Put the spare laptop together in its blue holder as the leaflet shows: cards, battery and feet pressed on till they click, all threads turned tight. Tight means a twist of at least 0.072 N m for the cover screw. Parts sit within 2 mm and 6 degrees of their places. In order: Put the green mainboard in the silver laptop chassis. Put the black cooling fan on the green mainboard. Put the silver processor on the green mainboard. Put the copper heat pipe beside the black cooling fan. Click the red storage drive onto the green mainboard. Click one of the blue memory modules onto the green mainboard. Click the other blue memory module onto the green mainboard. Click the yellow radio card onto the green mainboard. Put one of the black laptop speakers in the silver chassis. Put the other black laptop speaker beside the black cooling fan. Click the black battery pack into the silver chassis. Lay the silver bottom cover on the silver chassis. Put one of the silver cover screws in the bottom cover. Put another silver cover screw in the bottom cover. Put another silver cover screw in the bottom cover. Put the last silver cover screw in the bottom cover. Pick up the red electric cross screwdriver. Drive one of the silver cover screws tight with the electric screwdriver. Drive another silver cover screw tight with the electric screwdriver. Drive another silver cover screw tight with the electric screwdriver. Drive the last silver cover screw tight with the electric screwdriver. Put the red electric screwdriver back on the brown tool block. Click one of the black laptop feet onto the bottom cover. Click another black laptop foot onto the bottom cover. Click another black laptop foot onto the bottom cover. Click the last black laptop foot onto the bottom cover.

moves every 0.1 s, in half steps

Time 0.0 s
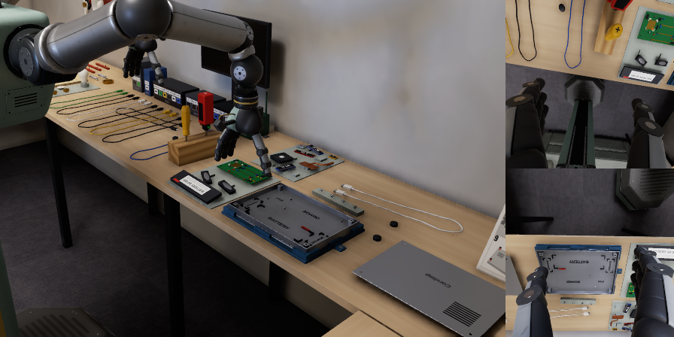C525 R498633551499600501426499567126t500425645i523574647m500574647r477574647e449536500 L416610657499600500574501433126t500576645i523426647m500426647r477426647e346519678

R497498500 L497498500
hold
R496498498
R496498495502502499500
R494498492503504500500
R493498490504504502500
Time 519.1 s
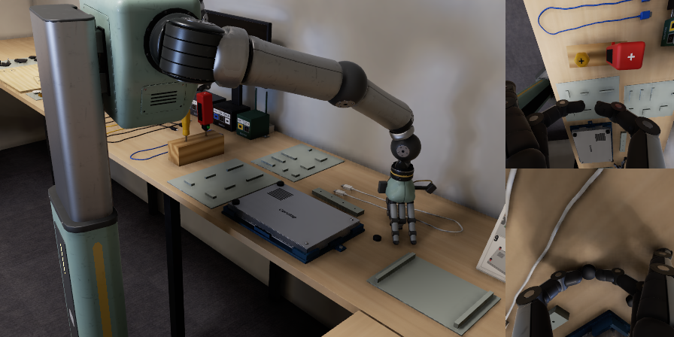C525 R602685566500600500505500400017t500481629i523595635m500515631r477595635e550575525 L456622661499600500586501551012t500516629i523397629m500486630r477397629e387538677

R498494497i500502498
R496494495
R496492495
R498488497
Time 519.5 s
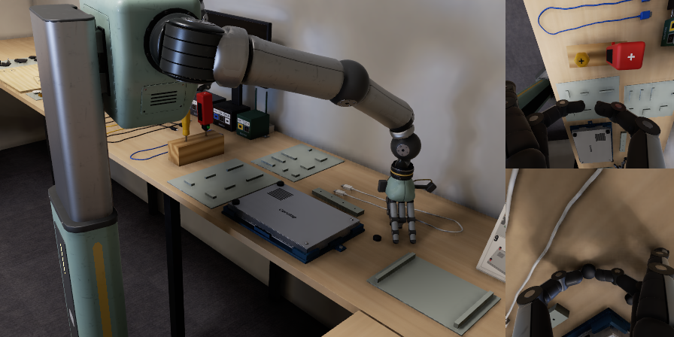C525 R602684566500600500505500400016t500481629i523594636m500514630r477595636e551574524 L456622661499600500586501551012t500516629i523397629m500486630r477397629e387538677

R499484498
R498480497
R498482497
hold
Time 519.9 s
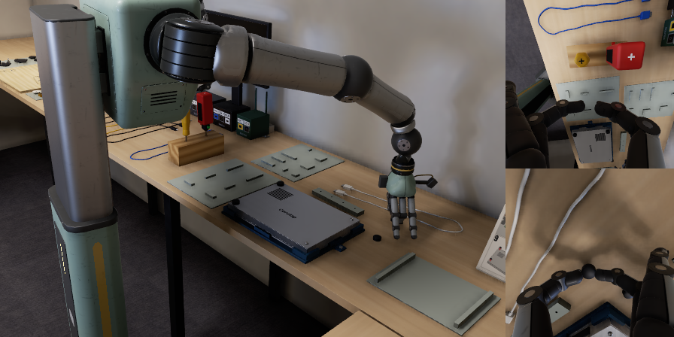C525 R602681566500600500505500400016t500481629i523594637m500514630r477595636e552571523 L456622661499600500586501551012t500516629i523397629m500486630r477397629e387538677

R498496497
hold
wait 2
R498486497
R498472497
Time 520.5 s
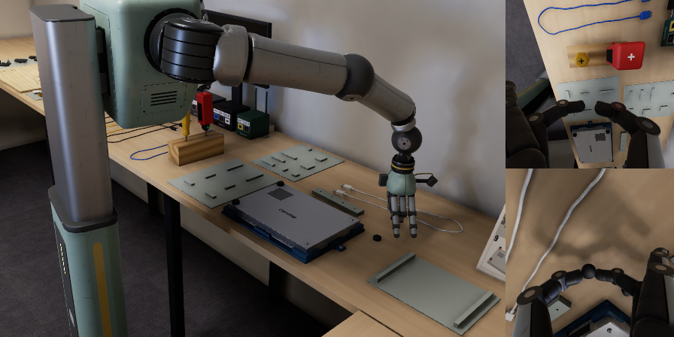C525 R602679566500600500505500400016t500481629i523594637m500514630r477595636e553570522 L456622661499600500586501551012t500516629i523397629m500486630r477397629e387538677

R494456495
R486446491
R462446486
R437456479
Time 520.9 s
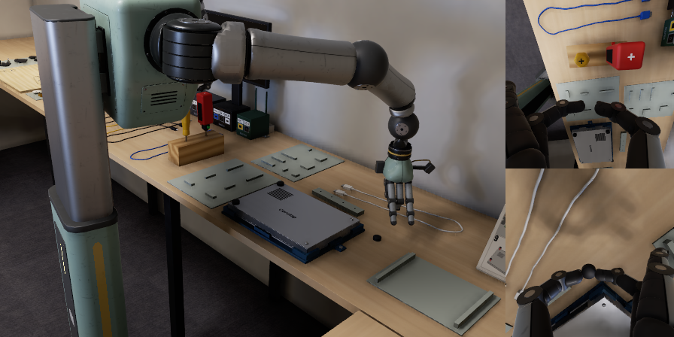C525 R596669564501600500505500400016t500481629i523594637m500514630r477595636e557561513 L456623661499600500586501551012t500516629i523397629m500486630r477397629e387538677

R421470474
R416486471
R414504472
R416514475
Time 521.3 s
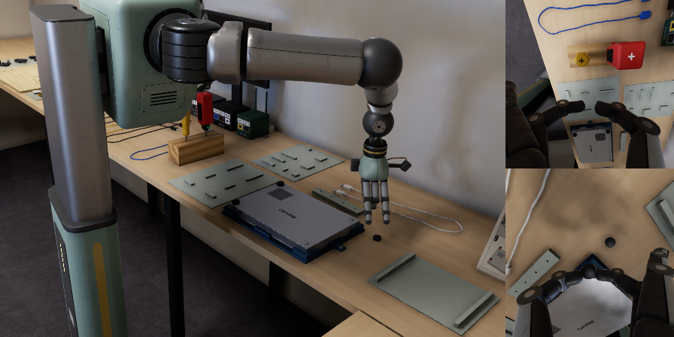C525 R578667558501600500504500400016t500481629i523594637m500514630r477595636e559557498 L456622661500600500586500551012t500516629i523397629m500486630r477397629e387538677

R432518479
R452516483
R476508491
hold
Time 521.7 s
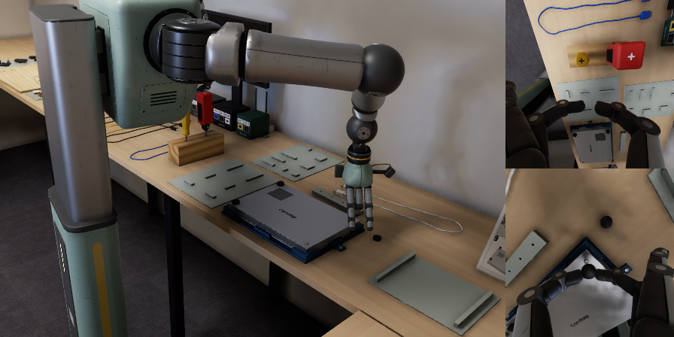C525 R570669556500600500504500400016t500481629i523594637m500514630r477595636e559559493 L456622661499600500586501551012t500516629i523397629m500486630r477397629e387538677

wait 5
R499500498
hold
hold
hold
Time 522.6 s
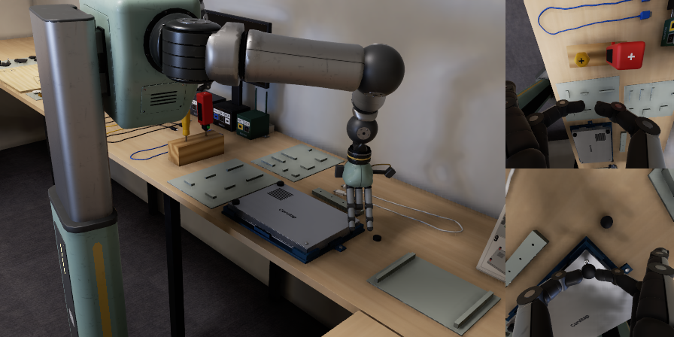C525 R570670556500600500504500400016t500481629i523594637m500514630r477595636e559559494 L456622661499600500586501551012t500516629i523397629m500486630r477397629e387538677

R500510503
R499522506
R500520503i500505496
R500514500r500504497
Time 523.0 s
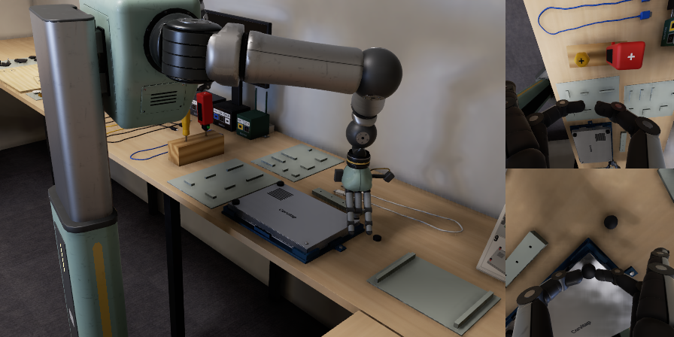C525 R570673557500600500505500400016t500481629i523594636m500514630r477595636e559561496 L456622661499600500586501551012t500516629i523397629m500486630r477397629e387538677

R499508498
R498508497i500504496
Rm500499500r500503498
hold
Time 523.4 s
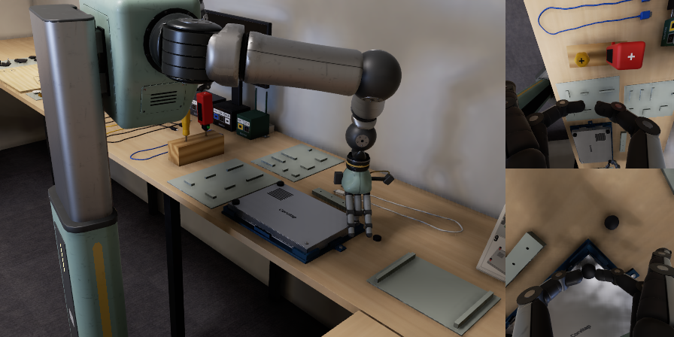C525 R570675557500600500504500400016t500481629i523595635m500515631r477599633e559562496 L456622661499600500586500551012t500516629i523397629m500486630r477397629e387538677

hold
Ri500505496
hold
hold
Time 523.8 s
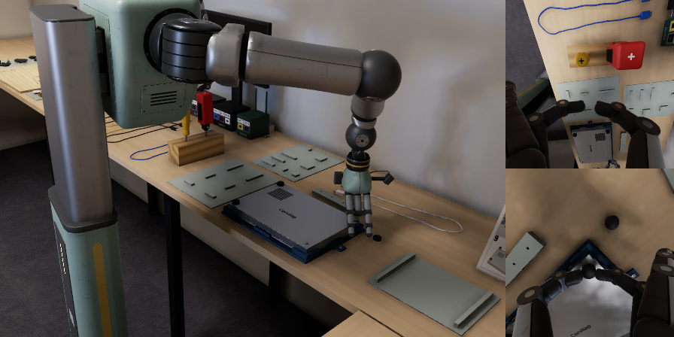C525 R570675557500600500504500400016t500481629i523598633m500515631r477598633e559562496 L456622661499600500586501551012t500516629i523397629m500486630r477397629e387538677

R500502497
R500504497
R499506498
R499504498
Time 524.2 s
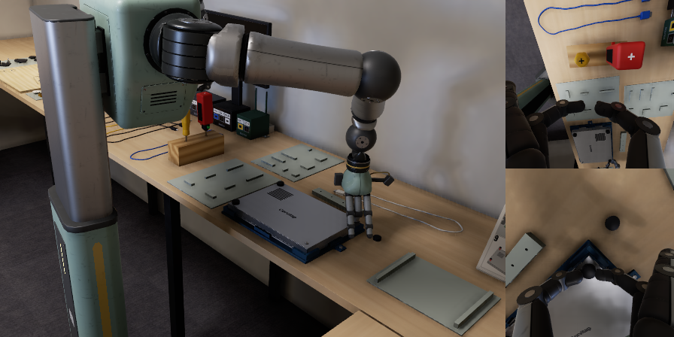C525 R570676557500600500504500400016t500481629i523600632m500515631r477598633e559563496 L456622661499600500586500551012t500516629i523397629m500486630r477397629e387538677

R499502498
hold
Rr500502498
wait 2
R499498498m500499500r500502499
R499494498t500500501m500499500r500501499
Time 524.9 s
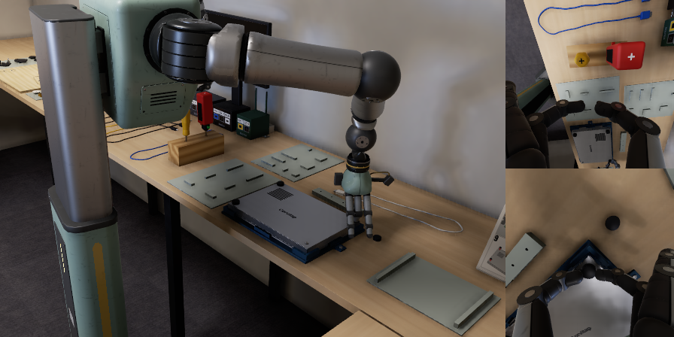C525 R570676557500600500504500400016t500481629i523600632m500515631r477597634e559563496 L456622661499600500586501551012t500516629i523397629m500486630r477397629e387538677

R500490497t500499500m500501500
R500488497
Rt500497500m500504500r500502499
Ri500502498m500505500r500503497
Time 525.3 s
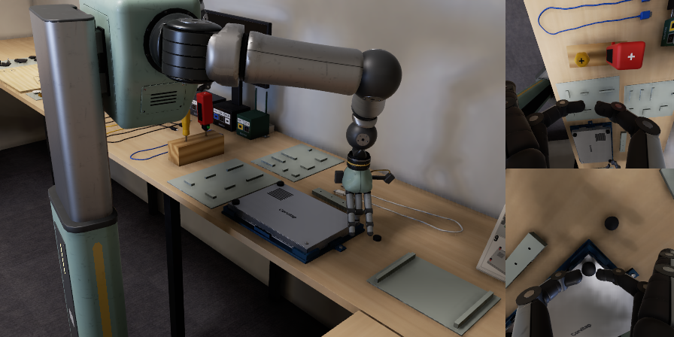C525 R570674557500600500504500400019t500480629i523600632m500517631r477599632e559562496 L456622661499600500586501551012t500516629i523397629m500486630r477397629e387538677

Rt500498500r500503497
Ri500503498r500503497
Ri500504497r500503498
Ri500503497r500503498
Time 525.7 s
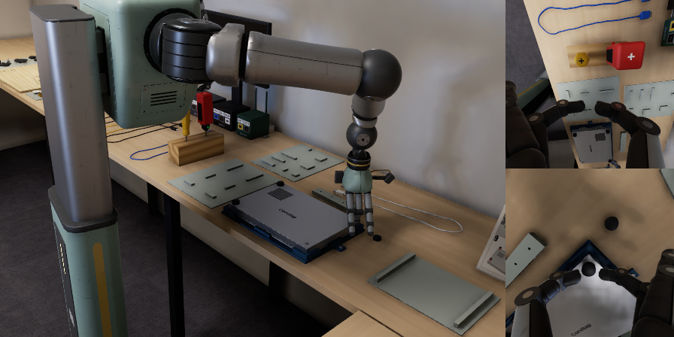C525 R570674557500600500504500400024t500479629i523602630m500520631r477599633e559562496 L456622661499600500586501551012t500516629i523397629m500486630r477397629e387538677

R499498498t500503500m500498500r500505496
Rt500506500m500495500
Rt500505500m500495500
R499498498t500504500m500495500
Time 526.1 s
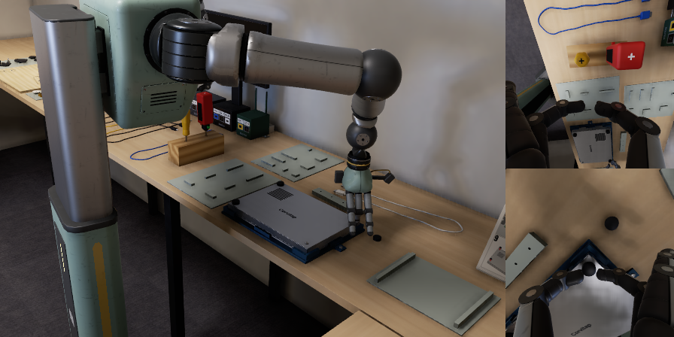C525 R570674557500600500504500400016t500482629i523600632m500517631r477602630e559562496 L456622661499600500586501551012t500516629i523397629m500486630r477397629e387538677

Rt500503500m500495500
Rt500503500m500495500
Rt500503500m500495500
R499500498t500504500m500495500
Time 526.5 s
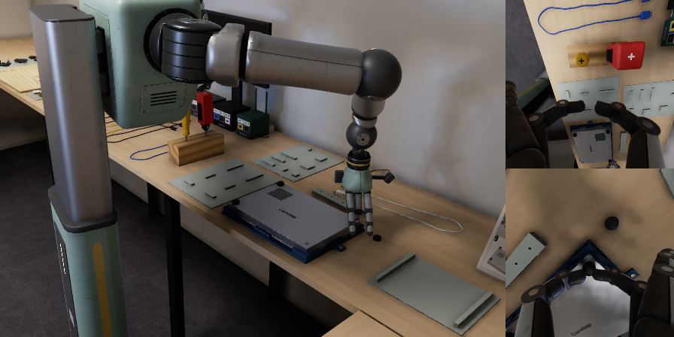C525 R570674557500600500504500400007t500486629i523599632m500511631r477603629e559562496 L456622661499600500586501551012t500516629i523397629m500486630r477397629e387538677

R499502498t500504500m500495500
R498504497t500504500m500495500
R498506497t500505499m500496500
R499506498t500505499
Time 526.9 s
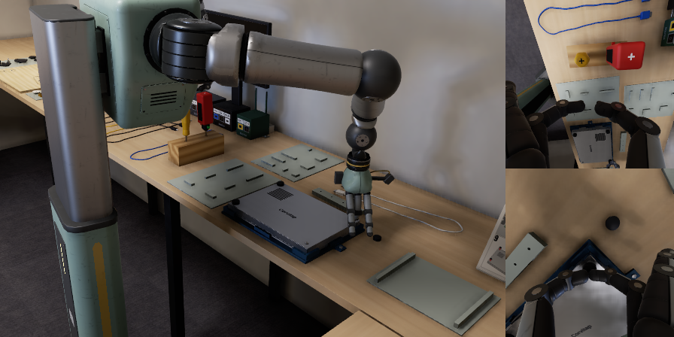C525 R570675557500600500504500400000t500490629i523599632m500506631r477603629e559562496 L456622661500600500586500551012t500516629i523397629m500486630r477397629e387538677

R499510496m500498500
R498514497t500499499m500498499
R498518497t500499500i500502498r500498501e498504511
R499522496i500501499r500498502
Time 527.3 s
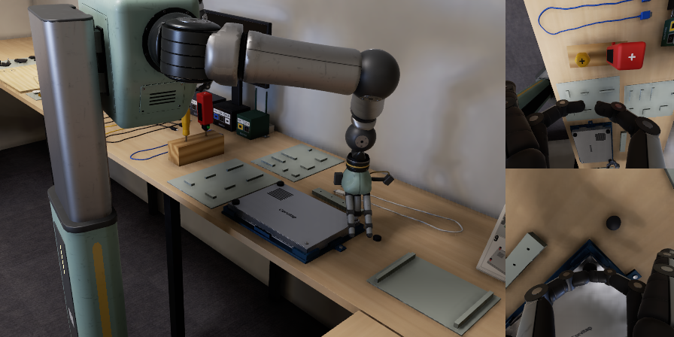C525 R570675558500600500504500400000t500491627i523599632m500504628r477602630e559562497 L456622661500600500586500551012t500516629i523397629m500486630r477397629e387537677

R499526496r500497503
R498528494
R500530493r500499501
hold
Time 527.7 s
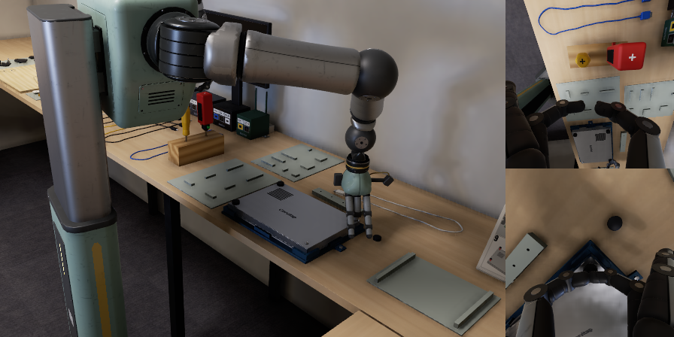C525 R570676558501600501504501400000t500491625i523598633m500505626r477600632e559562497 L456622661500600500586500551012t500516629i523397629m500486630r477397629e388537677

Ri500502498
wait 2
R500518493
R500508493
R498500494
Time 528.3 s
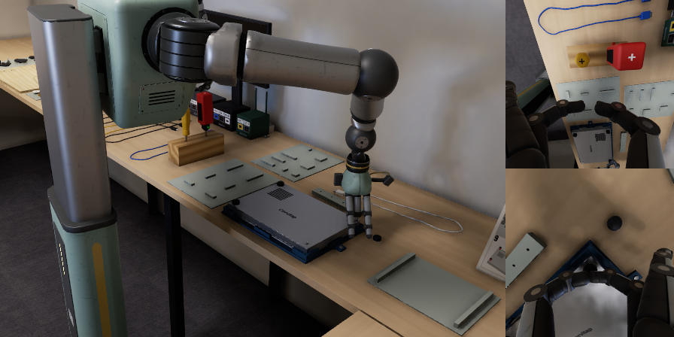C525 R570676558500600500505500400000t500491626i523596634m500505627r477600632e559562497 L456623661500600500586500551012t500516629i523397629m500486630r477397629e388537677

R498496494
R499492496
R499490496
hold
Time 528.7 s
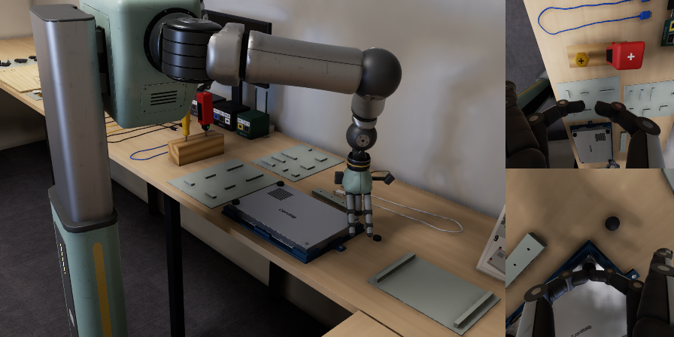C525 R570675557500600500504500400000t500490629i523596635m500505630r477600632e559561496 L456622661499600500586501551012t500516629i523397629m500486630r477397629e387538677

hold
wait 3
Ri500503498
R499498496t500499500m500501500
Rt500493501i500504497m500508501r500501499
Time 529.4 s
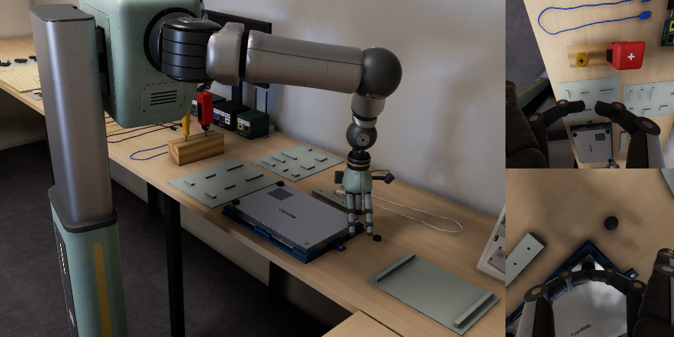C525 R570674557500600500504500400000t500489629i523598633m500506631r477600632e559561496 L456622661499600500586501551012t500516629i523397629m500486630r477397629e387537677

Rt500488501i500504496m500515500r500502498
R499500498t500488501i500504496m500515500r500502498
R499502498t500492500r500503497
R499504498i500502498r500504496
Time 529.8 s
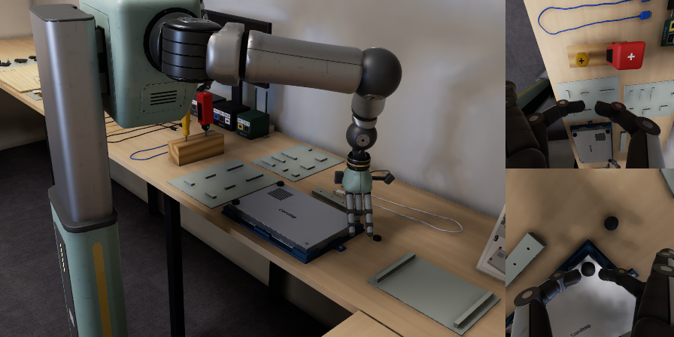C525 R570675557500600500504500400024t500478630i523599632m500520631r477600632e559561496 L456622661499600500586501551012t500516629i523397629m500486630r477397629e387537677

R499506498t500498499
R499508498r500503497
R499508498
R499506498i500503498
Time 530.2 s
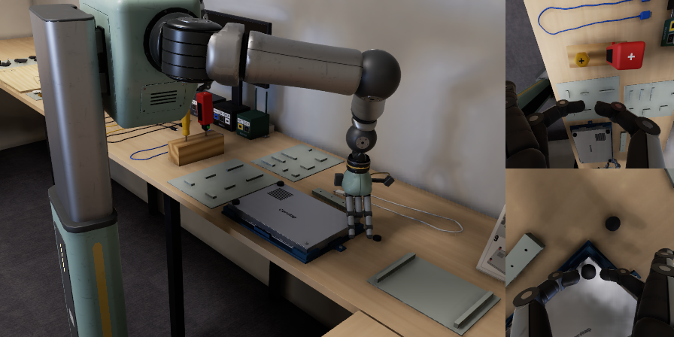C525 R570676557500600500504500400027t500477629i523598634m500522631r477599632e559562497 L456622661499600500586501551012t500516629i523397629m500486630r477397629e387537677

Ri500505496r500503498
R499500496i500504496
Ri500503497r500504497
Ri500502498r500502498
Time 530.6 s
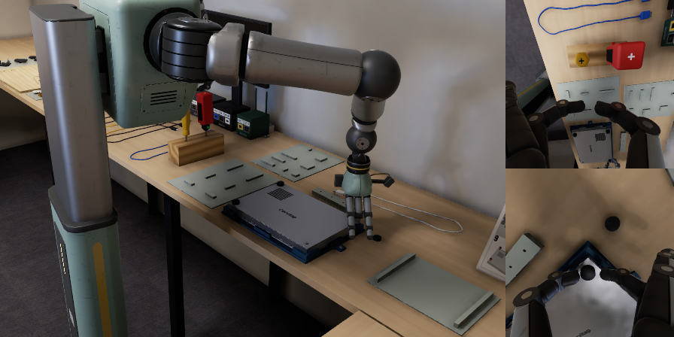C525 R570677557500600500504500400027t500477629i523599632m500522631r477603629e559562497 L456622661499600500586501551012t500516629i523397629m500486630r477397629e387537677

Ri500504496
Rt500502500i500503497m500498500
Rt500505500m500495500
hold
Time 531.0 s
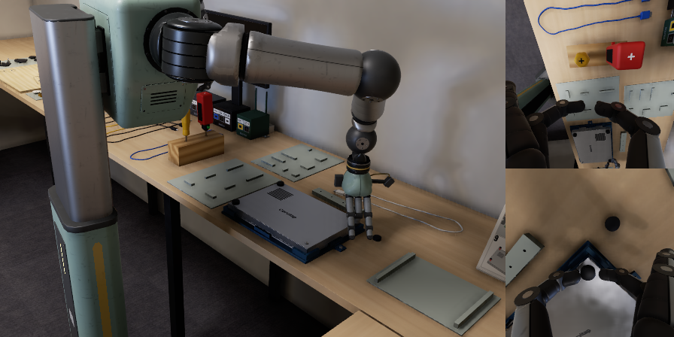C525 R570677557500600500504500400022t500479629i523599632m500519631r477600631e559562497 L456622661499600500586501551012t500516629i523397629m500486630r477397629e387538677

Rt500504500m500495500
R499500498t500499499m500499499r500502498
Rt500499499i500502498r500500499
Rt500501499i500501499m500498499r500499500
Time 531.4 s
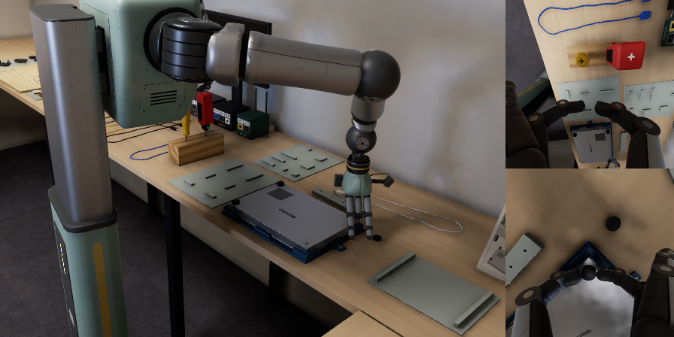C525 R570677557500600500504500400020t500479628i523598633m500517630r477599633e559562497 L456622661499600500586501551012t500516629i523397629m500486630r477397629e387538677

Ri500501499
Ri500501499m500498500r500501499
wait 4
R500498497
R500496497
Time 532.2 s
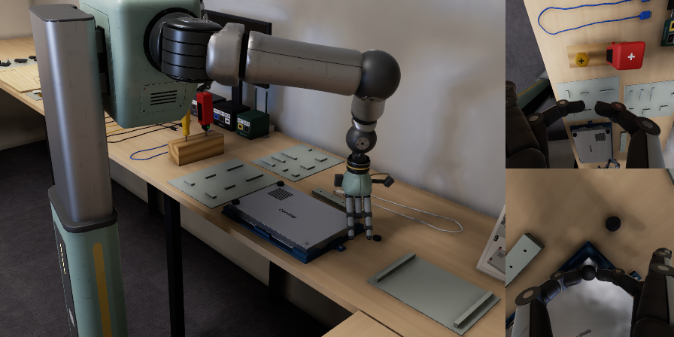C525 R570677557500600500504500400018t500480628i523596635m500515630r477595636e559562497 L456622661499600500586501551012t500516629i523397629m500486630r477397629e387538677

R498494497
R498492497
R499492498m500499500
R499490498t500502500
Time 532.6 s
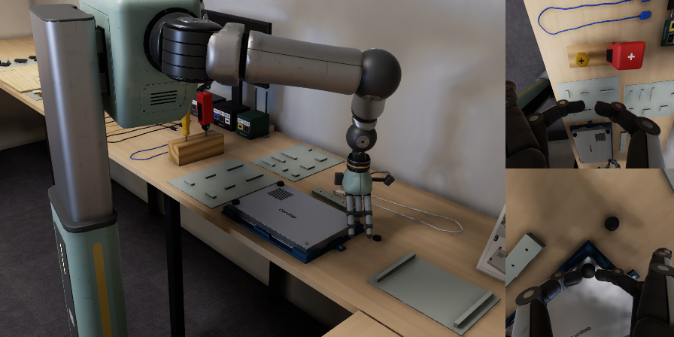C525 R570675557500600500504500400016t500481628i523596635m500515630r477595636e559562496 L456622661499600500586501551012t500516629i523397629m500486630r477397629e387538677

R499488498
R499490498m500499500
R499494498t500502501i500507494m500500501r500507494
Rt500501500i500506495m500499500
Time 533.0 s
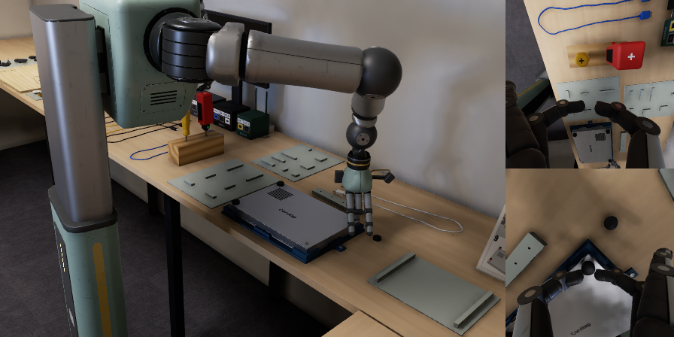C525 R570674557500600500504500400014t500482629i523597634m500514630r477597634e559561496 L456622661499600500586500551012t500516629i523397629m500486630r477397629e387538677

Rt500501500i500504496m500498500r500505496
Ri500504496m500499500r500505496
Rt500502500m500501500
hold
Rt500501500i500504496
R500496497500502500500t500498500m500502500r500502498
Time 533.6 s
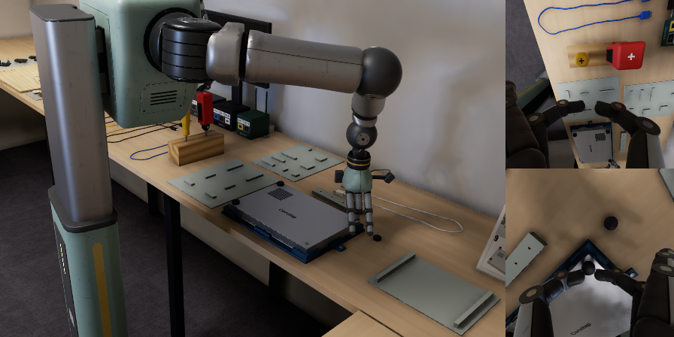C525 R570674557500600500504500400012t500484629i523598633m500514630r477601631e559561496 L456622661499600500586501551012t500516629i523397629m500486630r477397629e387538677

R508486491500508500500t500495500m500506500
R521480484500518500500t500491500m500509500
R538492474500532500500t500492500i500504496m500508500
R551510465500544500500r500503497
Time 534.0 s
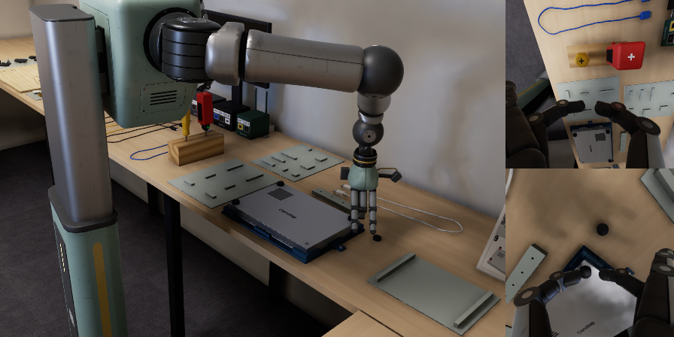C525 R575671554500600500491500400026t500478629i523598633m500521630r477601631e559560493 L456622661500600500586500551012t500516629i523397629m500486630r477397629e387538677

R559520461502550499500
R555518464502546499500
R532510476500528500500i500506494
hold
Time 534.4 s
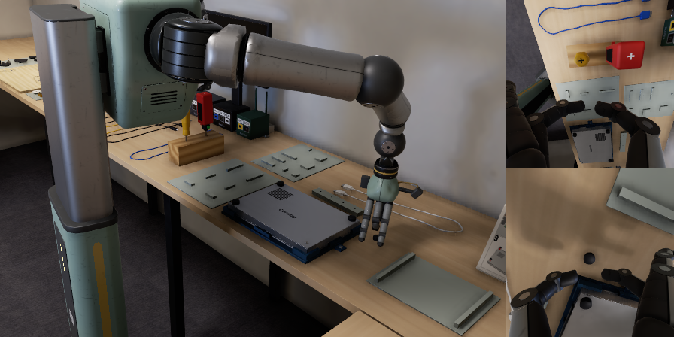C525 R586675547500600500460500408031t500475629i523598633m500524630r477601631e559563491 L457622661499600500586501551012t500516629i523397629m500486630r477397629e387538677

hold
Ri500504496
hold
hold
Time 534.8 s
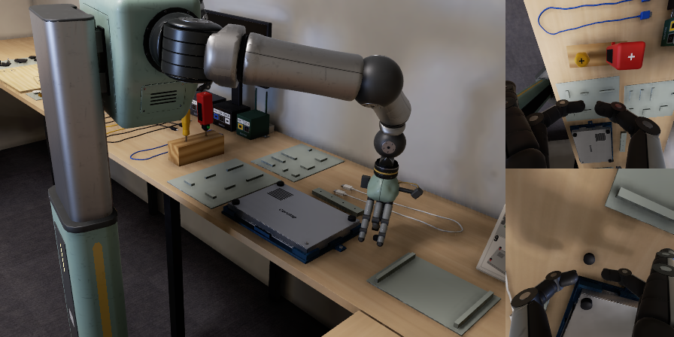C525 R586675548500600500460500408031t500474629i523599633m500524630r477601631e559564491 L456622661500600500586500551012t500516629i523397629m500486630r477397629e387538677

R499510498
R499522498
R499532498i500504496
R499536498
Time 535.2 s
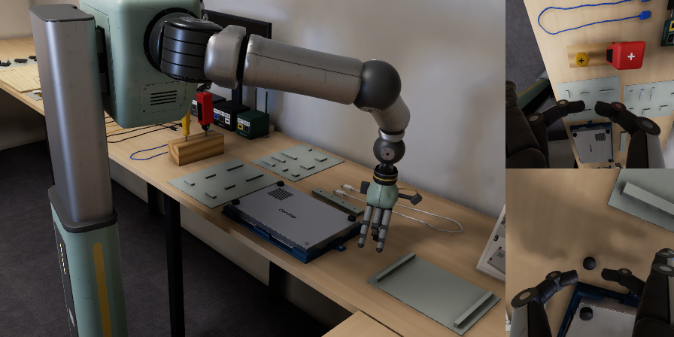C525 R586679548500600500460500408031t500474629i523598633m500524630r477601631e559566492 L456622661499600500586500551012t500516629i523397629m500486630r477397629e387538677

R498530497
R500520497
R500512500i500504496
R497508500
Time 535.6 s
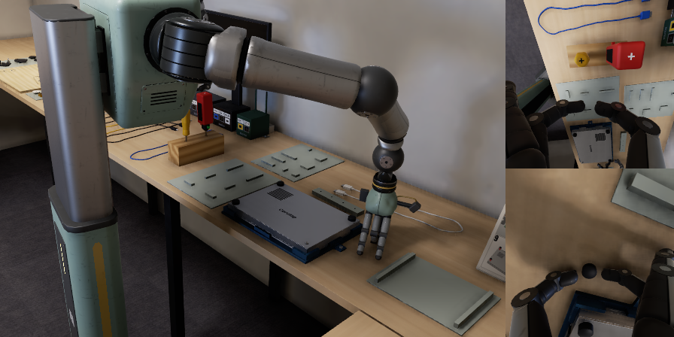C525 R586685548500600500460500408031t500474629i523598633m500524630r477601631e558569494 L456622661499600500586501551012t500516629i523397629m500486630r477397629e387538677

R499502498
hold
Ri500504496
Ri500506494
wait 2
Rt500504500i500504496m500497500r500502498
Rt500505500m500495500
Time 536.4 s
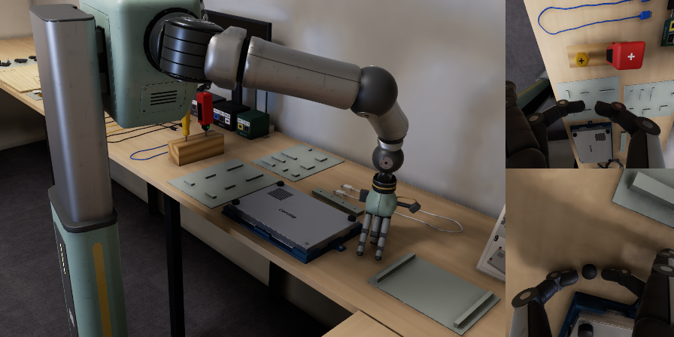C525 R586685548500600500460500408029t500476629i523599632m500523630r477601631e558570494 L456622661499600500586501551012t500516629i523397629m500486630r477397629e387538677

hold
Rt500504500m500495500
Rm500495500
Rt500503500i500504496m500495500
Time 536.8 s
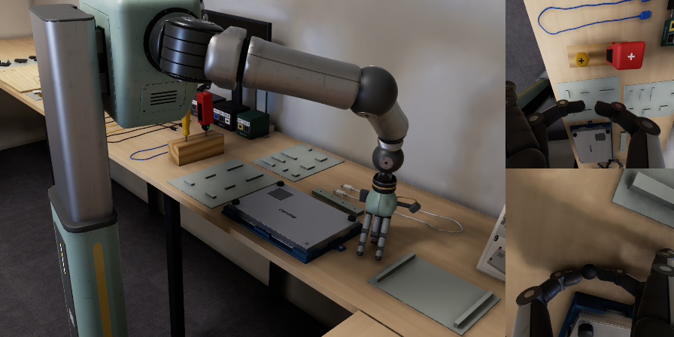C525 R586685548500600500460500408019t500480629i523598633m500517630r477600631e558570494 L456622661499600500586501551012t500516629i523397629m500486630r477397629e387538677

Rt500503500
Rt500499500m500499500
Rt500500499i500503497m500498499r500501499
Ri500502498r500499500
Rt500501499i500501499m500497499
hold
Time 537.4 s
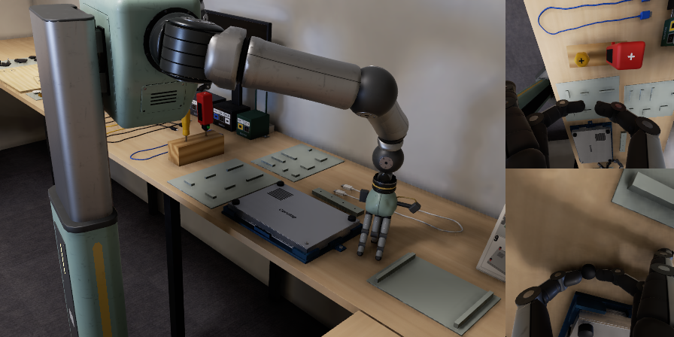C525 R586685548500600500460500408017t500480629i523597634m500515630r477598633e558570494 L456622661499600500586501551012t500516629i523397629m500486630r477397629e387538677

Rr500502498
R499496498i500502498r500503498
R499494498
R499494498t500502500
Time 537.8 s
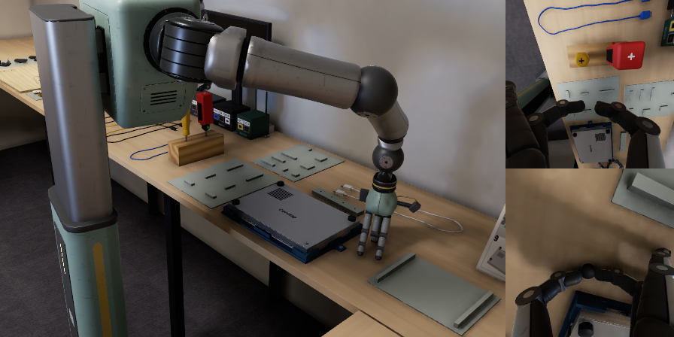C525 R586685548500600500460500408016t500480629i523595636m500514630r477596635e558569494 L456622661499600500586501551012t500516629i523397629m500486630r477397629e387538677

R499492498
R498490497
R498486497
R499482498m500498499
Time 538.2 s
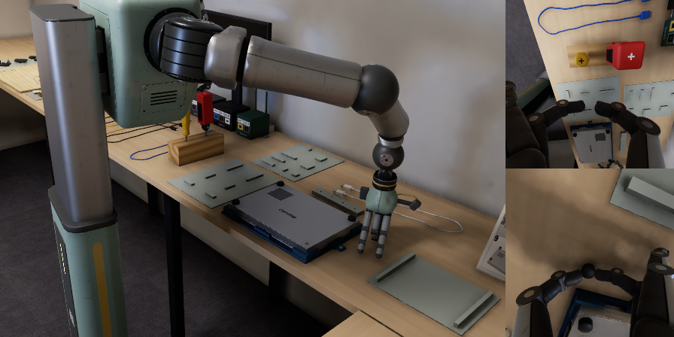C525 R586683547500600500460500408016t500481629i523594637m500514630r477597634e558568493 L456622661499600500586501551012t500516629i523397629m500486630r477397629e387538677

R499482498
hold
hold
hold
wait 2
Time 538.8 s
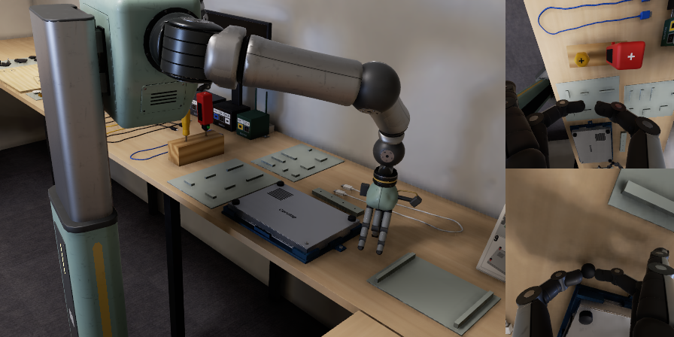C525 R586681547500600500460500408016t500481629i523594637m500514630r477597634e558567492 L456622661499600500586501551012t500516629i523397629m500486630r477397629e387538677

R499484498
R498468497
R491448494
R477438490
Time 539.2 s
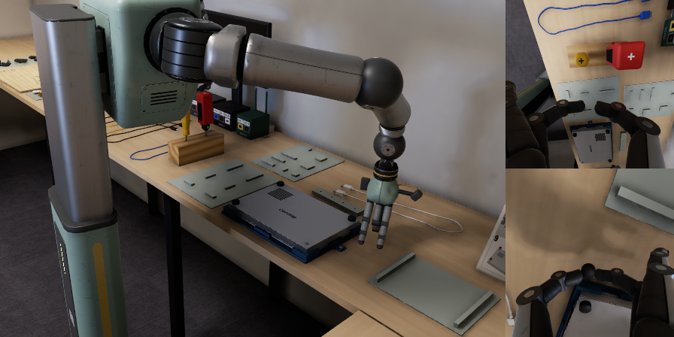C525 R585675547500600500460500408016t500481629i523594637m500514630r477597634e559564490 L456622661499600500586501551012t500516629i523397629m500486630r477397629e387538677

R449442478
R421460464e496474441
R406478458e492486439
R401486457e490496443
